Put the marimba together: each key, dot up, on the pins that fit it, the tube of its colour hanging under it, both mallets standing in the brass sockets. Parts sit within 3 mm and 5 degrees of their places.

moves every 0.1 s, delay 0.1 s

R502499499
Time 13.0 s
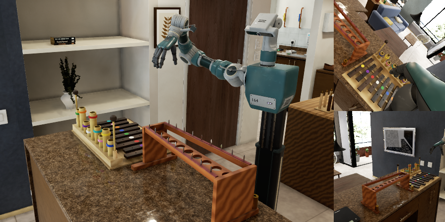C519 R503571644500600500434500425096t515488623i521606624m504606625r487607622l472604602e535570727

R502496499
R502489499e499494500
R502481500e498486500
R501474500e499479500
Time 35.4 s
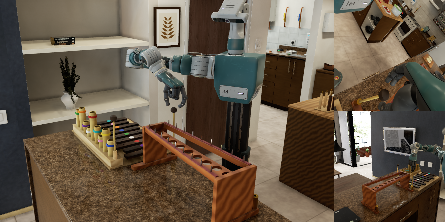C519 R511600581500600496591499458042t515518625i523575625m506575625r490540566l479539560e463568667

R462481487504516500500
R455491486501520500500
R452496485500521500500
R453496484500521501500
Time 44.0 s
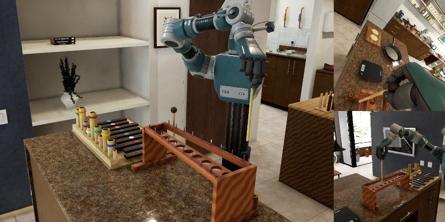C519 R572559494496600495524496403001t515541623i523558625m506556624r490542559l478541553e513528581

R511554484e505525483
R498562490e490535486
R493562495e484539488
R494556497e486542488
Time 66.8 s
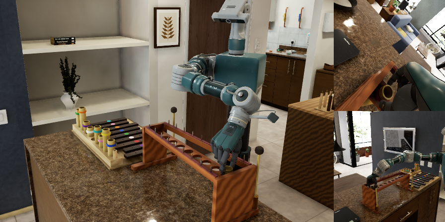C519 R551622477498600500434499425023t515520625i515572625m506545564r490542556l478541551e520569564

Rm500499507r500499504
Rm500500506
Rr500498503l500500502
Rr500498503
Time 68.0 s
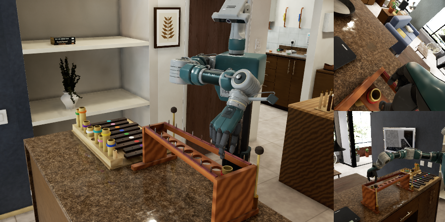C519 R550606479499600500434500425025t515519625i515574625m506543574r490540566l479539559e518563566

R450495544500502499500e442495530
R449499546501502500500
R450500546501502500500
R452500546501502500500
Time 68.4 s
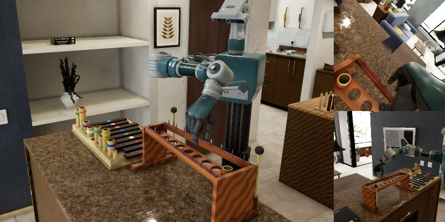C519 R530604496500600500432500426027t515517625i515576625m506543574r490540566l479539559e496560577

R452500546501502500500e455502545
R452501546501502500500e459500549
R452501545501502500500
R452501545501502500500
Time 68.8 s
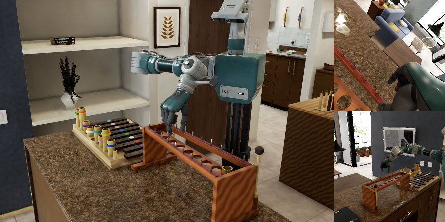C519 R512604512500600500431500428027t515517625i515576625m506543574r490540566l479539559e477560596

R452500545
R452500545500502500500e476504558
R452500545
R452499544501502501500
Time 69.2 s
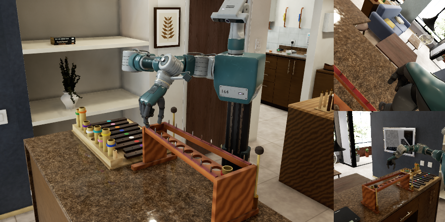C519 R489604532500600500429500430027t515517625i515576625m506543574r490540566l479539559e465563619

R452499544501502501500
R453499544500502500500
R453500545500502500500
R453500546500502500500
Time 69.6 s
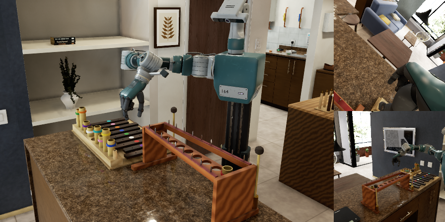C519 R468604550500600500427500432027t515517625i515576625m506543574r490540566l479539559e460566643

R454500546501502500500
R455500547500502500500
R457501549500502501500
R458502552500502501500
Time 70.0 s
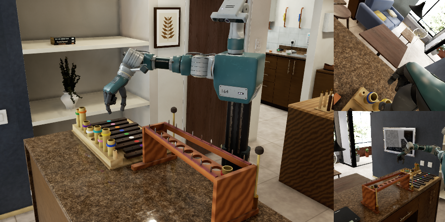C519 R451604567501600500425501433027t515517625i515576625m506543574r490540566l479539559e462570666

R461502553500502500500
R462502553500502500500
R462502553e519506538
R462502554500502501500
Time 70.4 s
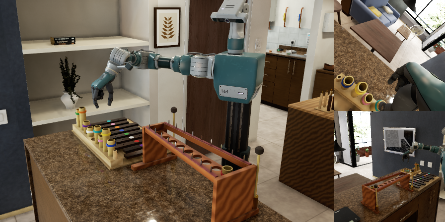C519 R434606588500600500424500436027t515517625i515576625m506543574r490540566l479539559e469572685

R463502554500502500500
R463502554500502500500
R463503553500502500500
R462503554500502501500
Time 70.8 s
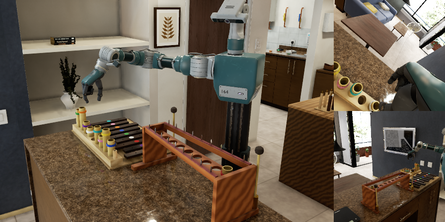C519 R415607613500600500422500438027t515517625i515576625m506543574r490540566l479539559e477574697

R463503553500502501500
R464505551
R472515541501502500500
R480524529
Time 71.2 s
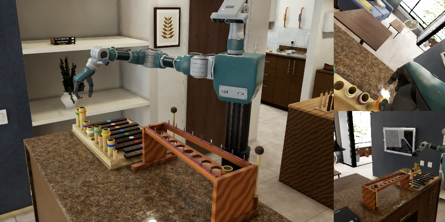C519 R399609634500600500420500439027t515517625i515576625m506543574r490540566l479539559e481574702

R490527515
R497523506
R502514500
Re500516499
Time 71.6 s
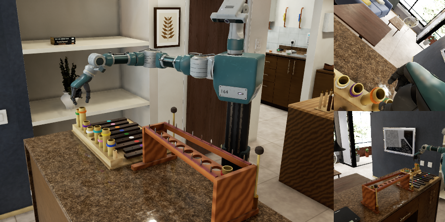C519 R395619640501600500420501440027t515517625i515576625m506543574r490540566l479539559e482573703

hold
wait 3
R502498499
R502498498
Re499515498
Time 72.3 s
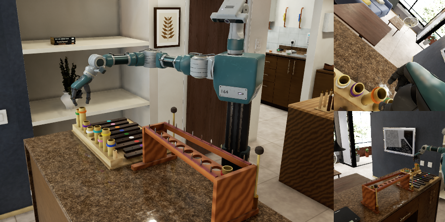C519 R395620640500600500420501440027t515517625i515576625m506543574r490540566l479539559e482573703

hold
Re499515499
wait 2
R503507500
R503515500
R503518501
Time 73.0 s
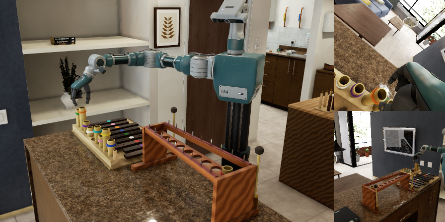C519 R395621639500600500420500440027t515517625i515576625m506543574r490540566l479539559e482573703

R502515500
R501509500499500501500
hold
R502500500
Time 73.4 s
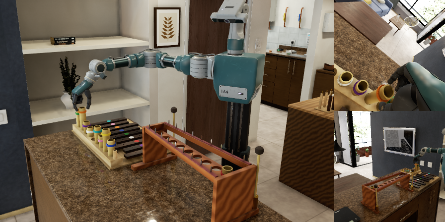C519 R395627640500600500420500440027t515517625i515576625m506543574r490540566l479539559e482573703

Rt500504500i500498500
Rt500506500i500496500
Rt500506500i500496500
Rt500505500i500496500
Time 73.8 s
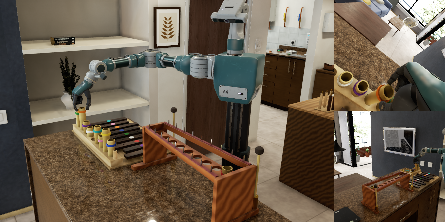C519 R396627640500600500420500440023t515520625i515574625m506543574r490540566l479539559e482573703

Rt500505500i500496500
Rt500504500i500496500
Rt500505500i500496500
Rt500503499i500498499
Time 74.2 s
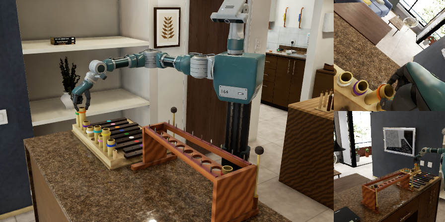C519 R396627640500600500420500440016t515526625i515570625m506543574r490540566l479539559e482573703

Rt500508498i500493499m500500498r500501498l500500499
Rt501512496i501488497m500500497r500500497l500500497
R502498500m500500497l501500497
R502491500t501512497i502487497m500500497r500500497
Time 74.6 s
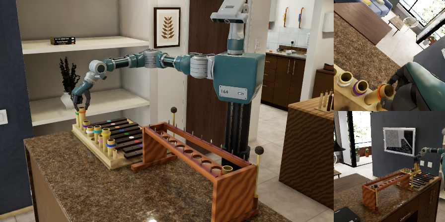C519 R395627640500600500420500440014t515528624i515570625m506544572r490540563l479539557e482573703

R502483500m500500497r500500497l501501498
R502477500m500500497l500500498
R502475500m500500497r500500497l500500498
R502477500m500500497l500500498
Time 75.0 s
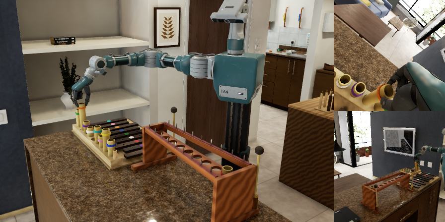C519 R396620640500600500420499440014t515527624i516569625m506544568r490540560l479540555e482573703

R501482499
R501490499m500500497r500501498l500501498
hold
hold
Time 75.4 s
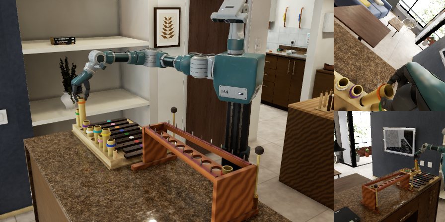C519 R395615640500600500420500440014t515527624i516569625m506544564r490540558l479540552e482573703

R511493505500499500500m500501499r500501499l500501499
R521486511
R531478516500498501500e519503520
R537475514500498502500r499501499e523505521
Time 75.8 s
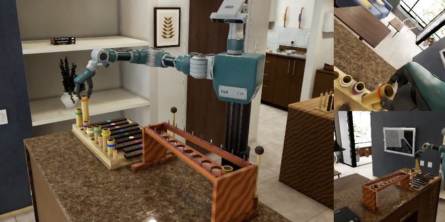C519 R400611642500600500420500440014t515527624i516569625m506545563r490541557l478541551e485573706

R542473498500497501500
R544474478500496500500
R543476461500496499500
R542477453500496499500
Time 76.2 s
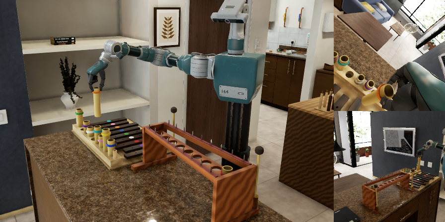C519 R417601640497600499423498436014t515527624i516569625m506545563r490542556l478541551e493573713

R541477450500496499500e484499487
R541478450500496500500e480502483
R542477451500496500500
R542477451500496499500
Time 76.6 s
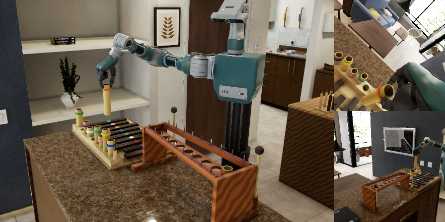C519 R432593622498600499426498433014t515527624i516569625m506545563r490542556l478541551e487572708

R542477452500497499500
R542478451500496499500
R542478452500496500500
R542478452500496500500
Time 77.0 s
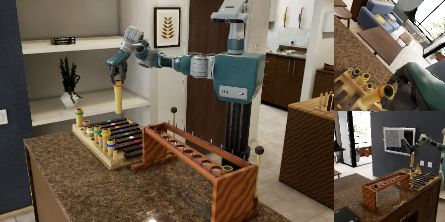C519 R451582600498600499430498428014t515527624i516569625m506545563r490542556l478541551e476571695

R543480451500496500500
R544483450500496499500
R544488450500496500500e482493437
R544493450500496500500e488490440
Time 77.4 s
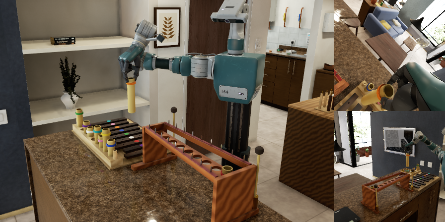C519 R467575580498600499434498425014t515527624i516569625m506545563r490542556l478541551e463570670

R544496450500496500500
R544498450499496500500
R544499450499496500500
R544500450500496500500e508487443
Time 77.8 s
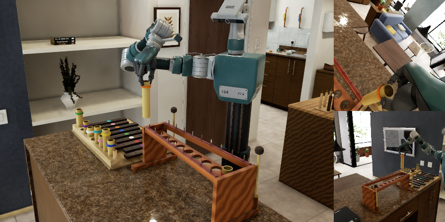C519 R485574559498600499439498421014t515527624i516569625m506545563r490542556l478541551e460566643

R544500449500496500500e513480447
R544499450499496500500e517483448
R544499450499496500500e521489446
R544500450499496500500e525492447
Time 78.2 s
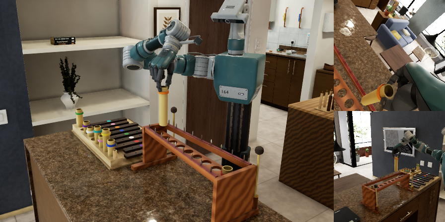C519 R503574538498600499443498418014t515527624i516569625m506545563r490542556l478541551e465559619

R544499449499496500500
R544499450499496500500
R544499450499496500500
R543500450499496500500
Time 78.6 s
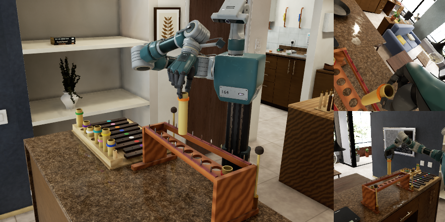C519 R518574520498600499447498415014t515527624i516569625m506545563r490542556l478541551e477555597

R543499450499496500500e542493460
R542501451499496500500e544492464
R539507456499497500500
R532515464499497500500
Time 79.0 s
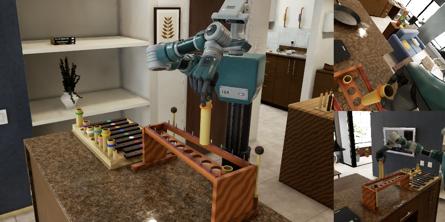C519 R535574499498600499452499412014t515527624i516569625m506545563r490542556l478541551e495552580

R521523476
R510528488
R503527496
R501521500
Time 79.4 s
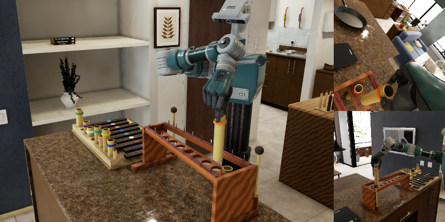C519 R545583487498600499454498411014t515527624i516569625m506545563r490542556l478541551e505556573

R501512502
R501505502
hold
hold
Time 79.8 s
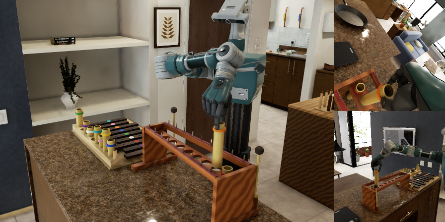C519 R545589487499600498454498411014t515527624i516569625m506545563r490542556l478541551e504560572

hold
hold
R501500502
hold
hold
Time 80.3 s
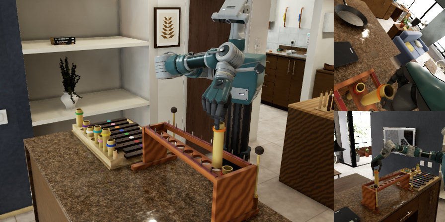C519 R545589487499600498454498411014t515527624i516569625m506545563r490542556l478541551e503560573

hold
R502502500501499500500
R502505500
R502506500
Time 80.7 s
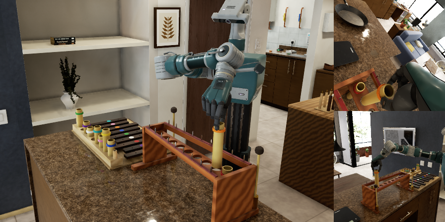C519 R545589487499600499455499411014t515527624i516569625m506545563r490542556l478541551e503560573

R502505501
R502505501
R502505501
hold
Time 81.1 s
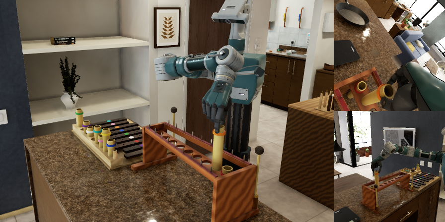C519 R545592487499600499455499411014t515527624i516569625m506545563r490542556l478541551e503562572

R501501501
hold
hold
R502511500
R502525500e497510501
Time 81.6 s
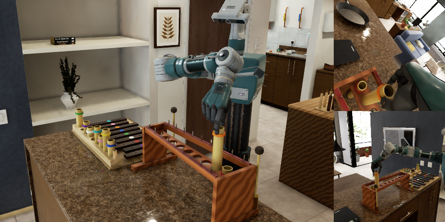C519 R545593487499600499455499411014t515527624i516569625m506545563r490542556l478541551e503562572

R501539501
R501544501
R501546501
R501543501499501500500
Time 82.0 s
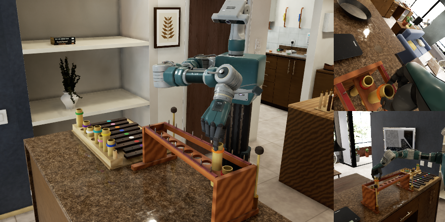C519 R545606487499600499455499411014t515527624i516569625m506545563r490542556l478541551e501569573

R501535501
R502524501t500509498i501490498r500501500
R501512501t500503499i500497499
Rt500499500i500501500r500499500
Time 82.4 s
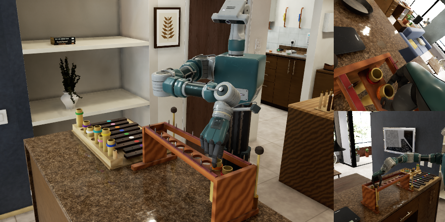C519 R545622487499600499454498411015t515527624i515569625m506545563r490543556l478541551e500577573

Rt500499500i500501500r500499500
Rt500498500i500502500
Rt500498500i500502500
Rt500497500i500503500
Rt500496500i500502500m500499503r500499502l500499501
Ri500501500m500499507r500499504l501497503
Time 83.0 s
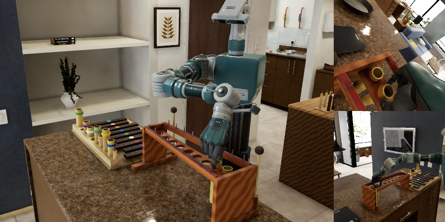C519 R545622487499600499454498411020t515524624i515572625m506545563r490542556l478541551e500578573

Rm500498507l501498505
Rm500500506r500499506
Rm500500505
Rr500500504l500500502
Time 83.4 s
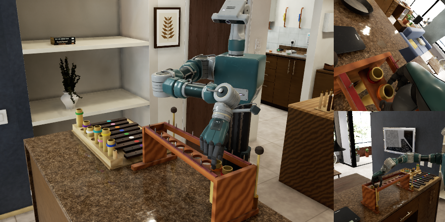C519 R545622487499600498454498411022t515521624i515573625m506543571r490540562l479539556e500578573

R502497500r500500502
R502487500r500500502l500500502e501489499
R501475501501500500500e502483498
R499462503l501500502
